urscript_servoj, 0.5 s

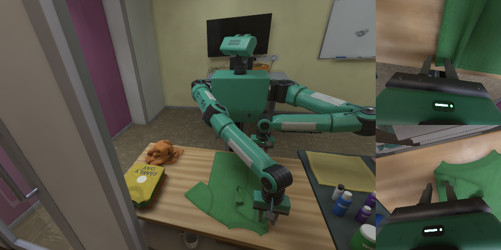R joints 91 -21 -120 24 -61 79 -138, 725 140 822, 0 0 -100, -1 -100 0, 33. L joints 88 42 -101 139 -101 83 -82, 356 137 826, 0 -1 -100, 0 -100 1, 34. Torso joints 541. Base. Camera 1181 18 1458, -83 -28 -48, -28 96 -7
servoj([1.5870, -0.3616, -2.0972, 0.4237, -1.0717, 1.3728, -2.4054]) # right
rq_move(177) # right
servoj([1.5396, 0.7315, -1.7700, 2.4211, -1.7569, 1.4411, -1.4371]) # left
rq_move(176) # left
set_torso([0.541])
set_base([0.000, 0.000, 0.0000])

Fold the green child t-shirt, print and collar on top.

servoj([1.5941, -0.3493, -2.0967, 0.4469, -1.0722, 1.3663, -2.3969]) # right
servoj([1.5400, 0.7321, -1.7694, 2.4208, -1.7560, 1.4408, -1.4387]) # left
set_base([0.000, 0.000, -0.0002])
